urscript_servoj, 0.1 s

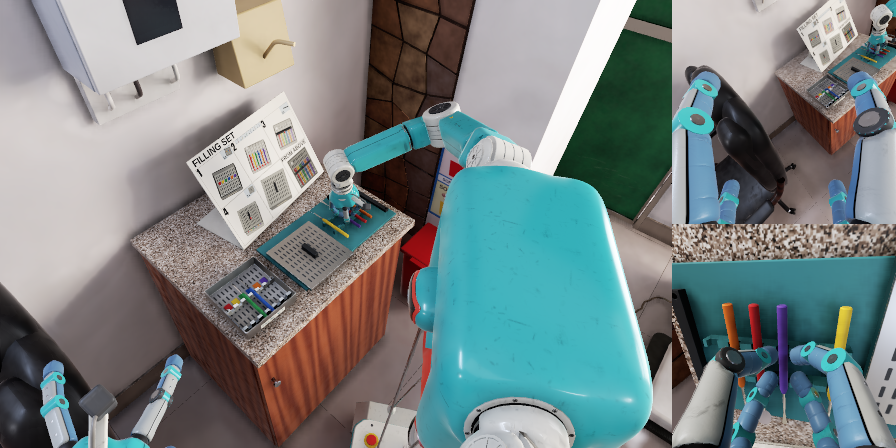R joints 22 69 -43 98 61 -83 17, 356 -492 815, -10 -18 -98, 97 22 -14, 20, tips 0 -16 124, 16 0 123, 0 17 123, -17 0 123. L joints 48 74 7 102 -67 85 -77, 441 330 1340, 47 -71 -52, -62 -69 38, 126, tips 0 73 123, 73 0 123, 0 -73 123, -73 0 123. Torso joints 510. Base. Camera 202 442 1792, 13 -66 -74, -98 -21 1
servoj([0.3775, 1.2079, -0.7427, 1.7117, 1.0707, -1.4420, 0.2915]) # right
rq_move(215) # right
set_thumb([0.000, -0.016, 0.124]) # right
set_index([0.016, 0.000, 0.123]) # right
set_middle([0.000, 0.017, 0.123]) # right
set_ring([-0.017, 0.000, 0.123]) # right
servoj([0.8293, 1.2983, 0.1228, 1.7811, -1.1640, 1.4838, -1.3366]) # left
rq_move(0) # left
set_thumb([0.000, 0.073, 0.123]) # left
set_index([0.073, 0.000, 0.123]) # left
set_middle([0.000, -0.073, 0.123]) # left
set_ring([-0.073, 0.000, 0.123]) # left
set_torso([0.510])
set_base([0.000, 0.000, 0.0000])

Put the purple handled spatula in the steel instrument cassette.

servoj([0.3617, 1.1873, -0.7551, 1.6776, 1.0467, -1.4091, 0.2786]) # right
set_base([0.000, 0.000, 0.0001])
